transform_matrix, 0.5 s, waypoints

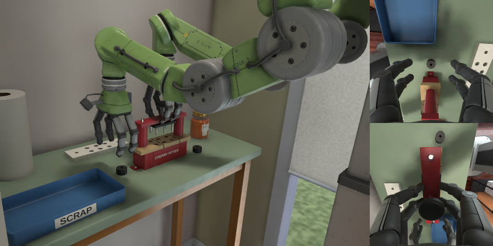R 463 62 949, 0 0 -100, -100 1 0, 26, tips 18 -20 145, 18 21 146, -18 21 146, -18 -20 145. L 465 222 903, 0 0 -100, 100 -1 0, 77, tips 18 46 147, 18 -46 147, -18 -47 147, -18 47 146. Base. Camera -201 660 1246, 65 -68 -33, -71 -70 6
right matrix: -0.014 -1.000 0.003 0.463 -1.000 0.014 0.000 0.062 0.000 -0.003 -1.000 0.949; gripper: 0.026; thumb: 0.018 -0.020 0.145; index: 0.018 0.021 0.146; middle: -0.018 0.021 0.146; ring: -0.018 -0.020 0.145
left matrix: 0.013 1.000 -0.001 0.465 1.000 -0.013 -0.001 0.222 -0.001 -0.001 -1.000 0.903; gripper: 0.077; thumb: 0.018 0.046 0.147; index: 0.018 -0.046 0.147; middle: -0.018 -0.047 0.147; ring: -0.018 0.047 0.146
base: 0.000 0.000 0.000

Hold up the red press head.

right matrix: -0.014 -1.000 0.006 0.464 -1.000 0.014 0.000 0.062 0.000 -0.006 -1.000 1.044; gripper: 0.011; thumb: 0.018 0.010 0.128; index: 0.018 -0.023 0.119; middle: -0.018 -0.023 0.119; ring: -0.018 0.023 0.119
left matrix: 0.012 1.000 -0.002 0.465 1.000 -0.012 -0.001 0.222 -0.001 -0.002 -1.000 0.903; gripper: 0.078; thumb: 0.018 0.047 0.147; index: 0.018 -0.047 0.147
